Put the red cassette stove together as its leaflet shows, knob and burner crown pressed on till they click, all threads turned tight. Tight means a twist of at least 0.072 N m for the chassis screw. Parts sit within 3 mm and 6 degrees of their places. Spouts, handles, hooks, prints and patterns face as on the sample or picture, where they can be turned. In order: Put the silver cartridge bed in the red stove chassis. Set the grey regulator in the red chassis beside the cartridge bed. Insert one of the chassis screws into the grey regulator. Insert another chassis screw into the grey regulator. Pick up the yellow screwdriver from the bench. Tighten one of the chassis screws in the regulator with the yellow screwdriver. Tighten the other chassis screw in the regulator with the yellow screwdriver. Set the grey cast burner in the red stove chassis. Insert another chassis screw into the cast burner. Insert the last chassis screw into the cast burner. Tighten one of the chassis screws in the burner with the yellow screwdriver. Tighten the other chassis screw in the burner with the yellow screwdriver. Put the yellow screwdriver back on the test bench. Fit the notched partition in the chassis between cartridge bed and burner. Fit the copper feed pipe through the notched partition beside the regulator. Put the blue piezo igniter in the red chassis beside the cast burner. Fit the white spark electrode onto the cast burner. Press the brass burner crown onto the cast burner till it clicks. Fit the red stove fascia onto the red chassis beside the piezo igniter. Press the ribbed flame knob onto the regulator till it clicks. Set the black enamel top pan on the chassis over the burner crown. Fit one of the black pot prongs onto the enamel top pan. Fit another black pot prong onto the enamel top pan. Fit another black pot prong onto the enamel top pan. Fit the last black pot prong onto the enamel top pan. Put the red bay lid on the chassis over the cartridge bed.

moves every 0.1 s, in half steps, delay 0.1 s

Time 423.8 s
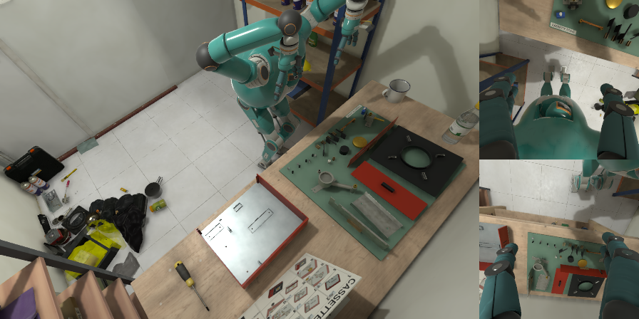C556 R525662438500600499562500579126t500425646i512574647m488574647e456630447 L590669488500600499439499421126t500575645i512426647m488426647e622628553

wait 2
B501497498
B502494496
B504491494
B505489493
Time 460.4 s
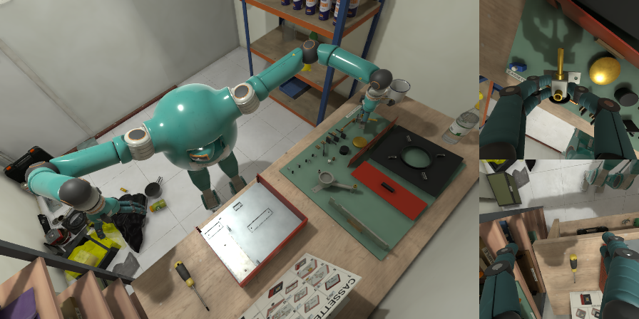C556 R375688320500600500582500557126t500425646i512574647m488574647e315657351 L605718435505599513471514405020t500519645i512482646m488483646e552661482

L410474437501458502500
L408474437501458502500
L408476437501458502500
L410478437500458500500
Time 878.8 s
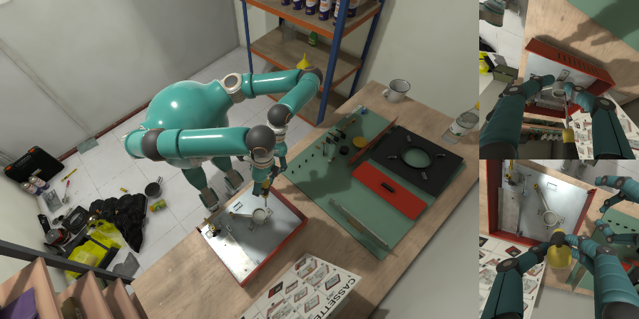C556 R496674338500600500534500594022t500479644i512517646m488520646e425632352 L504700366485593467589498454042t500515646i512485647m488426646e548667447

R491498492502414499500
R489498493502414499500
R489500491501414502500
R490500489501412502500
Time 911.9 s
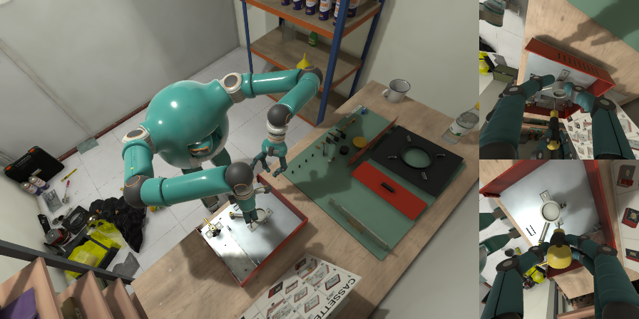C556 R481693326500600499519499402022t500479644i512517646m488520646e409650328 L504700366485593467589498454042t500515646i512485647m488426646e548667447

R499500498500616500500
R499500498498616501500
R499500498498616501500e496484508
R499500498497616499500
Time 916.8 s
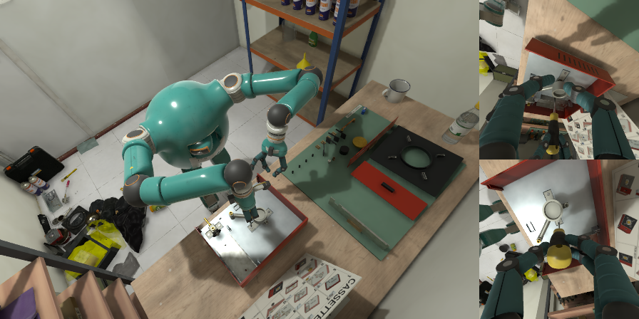C556 R481690326500600499556499417022t500479644i512517646m488520646e410651328 L504700366485593467589498454042t500515646i512485647m488426646e548667447

R500500500502400499500e497506497
R500500500500436500500
hold
hold
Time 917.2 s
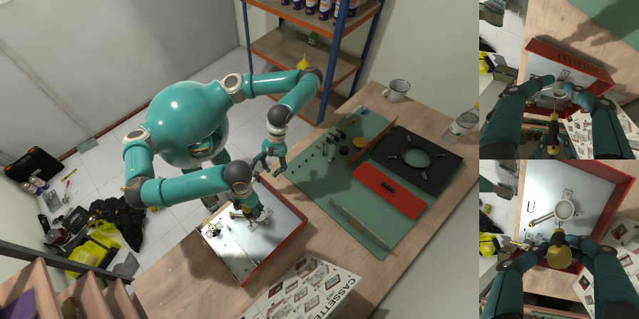C556 R481690326500600499588500452022t500479644i512517646m488520646e410652327 L504700366485593467589498454042t500515646i512485647m488426646e548667447

hold
R500506500
R500510500
R500512500500506500500
R500510500500512500500
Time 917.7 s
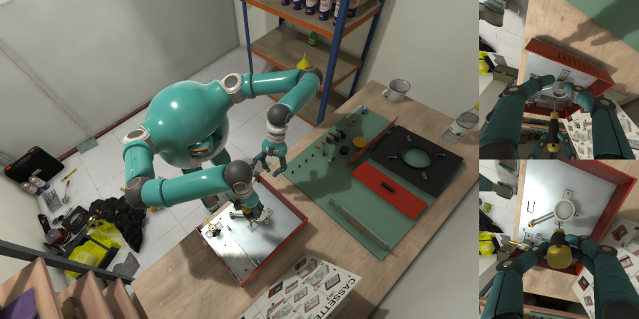C556 R481692326500600499588500452022t500479644i512517646m488520646e410652327 L504700366485593467589498454042t500515646i512485647m488426646e548667447

R500506500500524500500
R500502500500542500500
R499502498500572500500
R499500498498600501500
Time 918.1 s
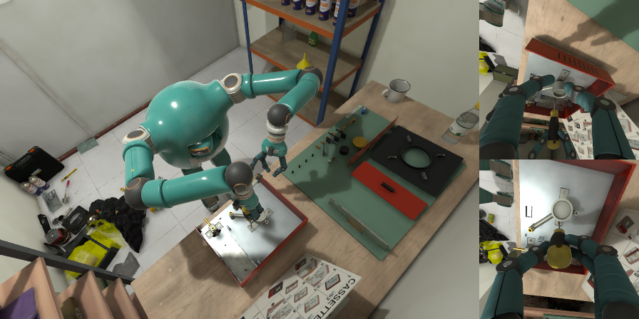C556 R481693326500600499572500431022t500479644i512517646m488520646e410652327 L504700366485593467589498454042t500515646i512485647m488426646e548667447

R499500498497614499500
R502500499499616498500e496484506
R499500498500614500500
R500500500498616501500
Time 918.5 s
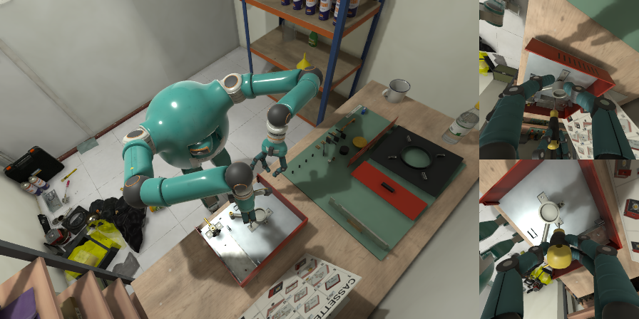C556 R481693325499600500496500400022t500479644i512516646m488520646e409649328 L504700366485593467589498454042t500515646i512485647m488426646e548667447

R500500500498616501500
R499500498497616499500e494484506
R497500499497616499500
R497500499499616498500
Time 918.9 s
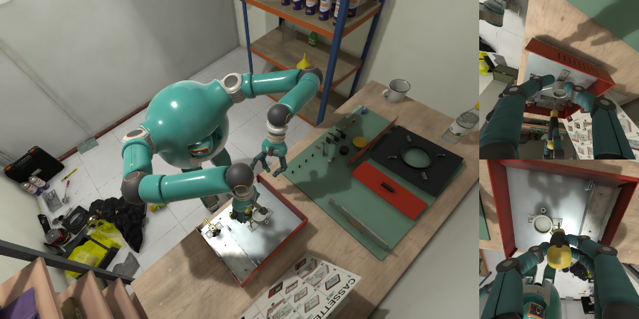C556 R481693325499600500421499439022t500479644i512517646m488520646e409646330 L504700366485593467589498454042t500515646i512485647m488426646e548667447

R497500499500616500500e497480509
R500500500498616501500
R500500500498614501500
R498500501497614499500
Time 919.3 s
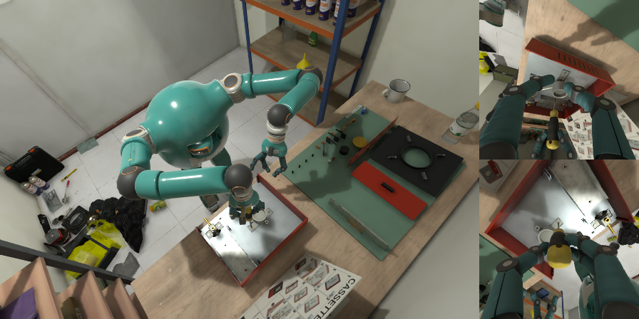C556 R481693325500600501401500511022t500479644i512516646m488520646e408643331 L504701366485593467589498454042t500515646i512485647m488426646e548667447

R498500501497616499500
R498500501500616500500e498478513
R499500503500616500500
R501500502497616499500
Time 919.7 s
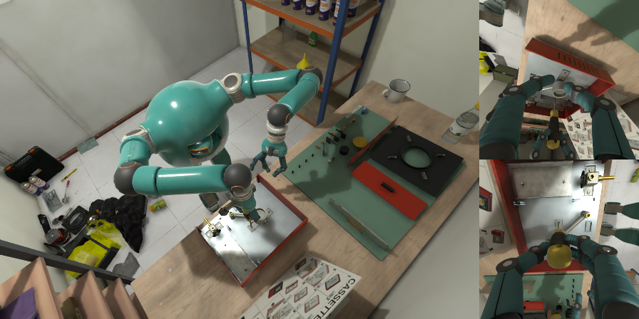C556 R480693325500600501454499589022t500479644i512516646m488520646e407638334 L504700366485593467589498454042t500515646i512485647m488426646e548667447

R501500502498616501500
R498500501498616501500
R501502502497618499500e502476520
R501502502497610499500
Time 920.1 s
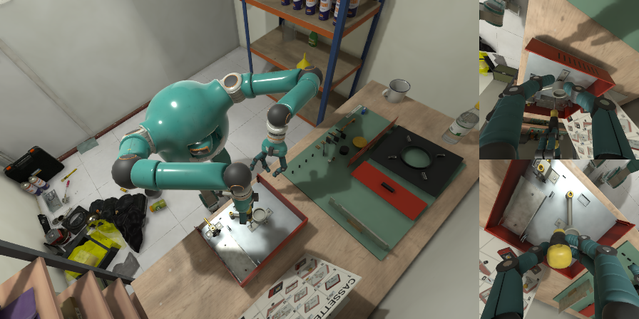C556 R480693326500600500528500596022t500479644i512516646m488520646e407635336 L504700366485593467589498454042t500515646i512485647m488426646e548667447

R500500500500568500500
R499500498500526500500
hold
hold
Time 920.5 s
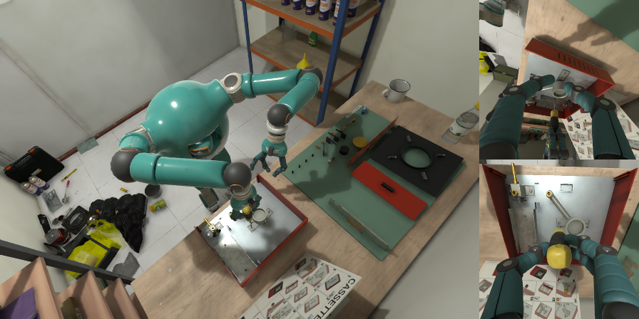C556 R480693326501600500572500569022t500479644i512516646m488520646e408632339 L504700366485593467589498454042t500515646i512485647m488426646e548667447

hold
R500502500500540500500
R502502499500580500500
R503502501498594501500
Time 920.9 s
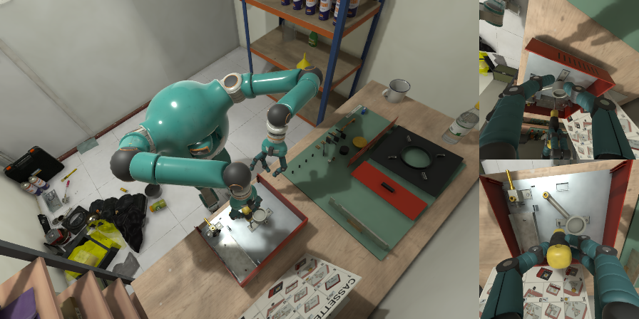C556 R480693326501600500584499554022t500479644i512516646m488520646e408631339 L504700366485593467589498454042t500515646i512485647m488426646e548667447

R500502500498588501500
R500502500498556501500
R500502500500522500500
hold
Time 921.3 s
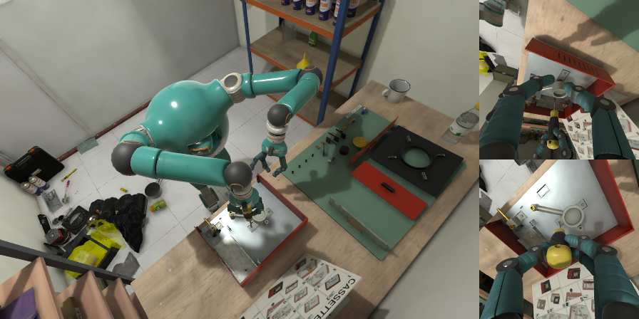C556 R481693326500600500600500508022t500479644i512516646m488520646e409629342 L504700366485593467589498454042t500515646i512485647m488426646e548667447

R499502498500504500500
hold
hold
R500502500500496500500
R500500500500490500500
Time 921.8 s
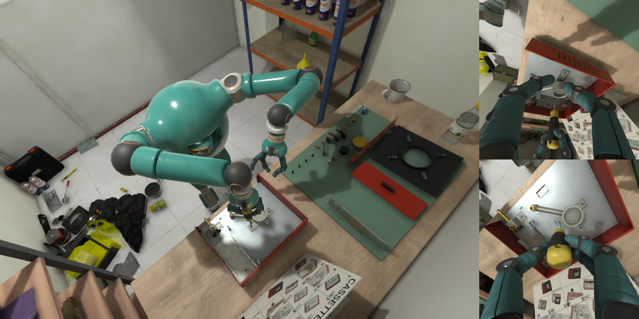C556 R481693326501600500600499508022t500479644i512516646m488520646e409629342 L504700366485593467589498454042t500515646i512485647m488426646e548667447

R500498500500492500500
R500494500500496500500
R500488500500494500500
R500482500500482500500
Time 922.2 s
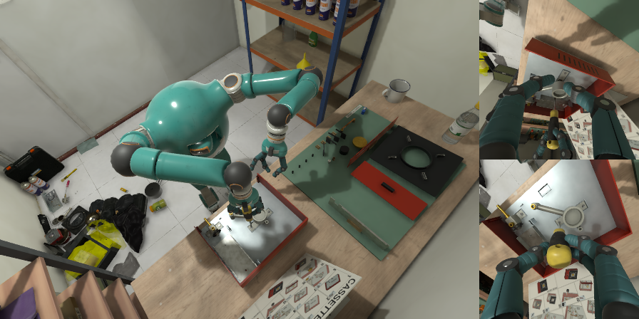C556 R481693326501600500599500516022t500479645i512516646m488519646e409629342 L504701365485593467589498454042t500515646i512485647m488426646e548667447

R500482500500442500500
R498496501501404502500e498512488
R499502498503390501500
R499500498503386501500
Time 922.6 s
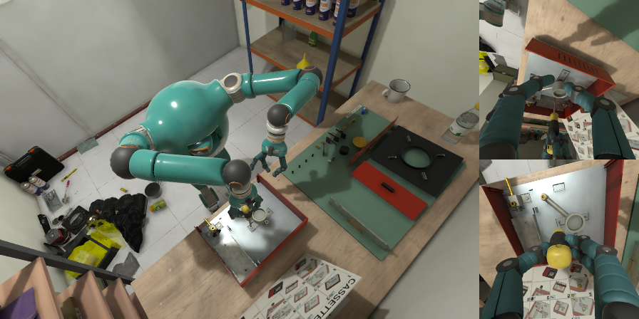C556 R480690326501600500572499570022t500479645i512516646m488520646e408631339 L504701366485593467589498454042t500515646i512485647m488426646e548667447

R499500498503384501500
R498498501500384500500
R500500500502386499500
R500500500503394501500e503514491
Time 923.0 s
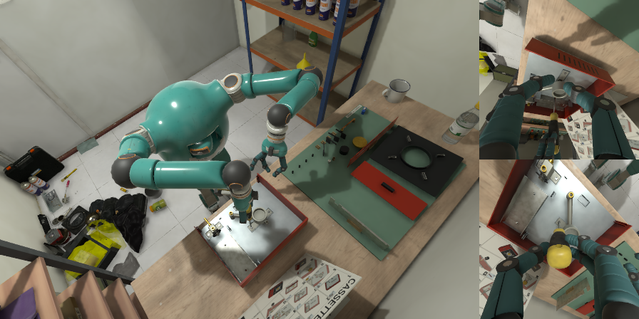C556 R480690325501600501492500600022t500479645i512516646m488520646e407636335 L504700366485593467589498454042t500515646i512485647m488426646e548667447

R499500498501432502500
hold
hold
hold
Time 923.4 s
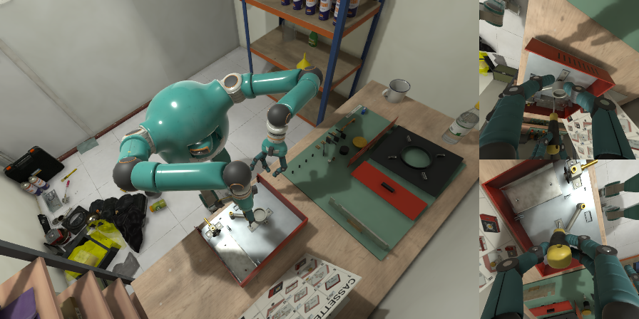C556 R480690325500600500463500593022t500479645i512516646m488520646e407637335 L504700366485593467589498454042t500515646i512485647m488426646e548667447

hold
R503502501
R503504501
R502506499
R499508498
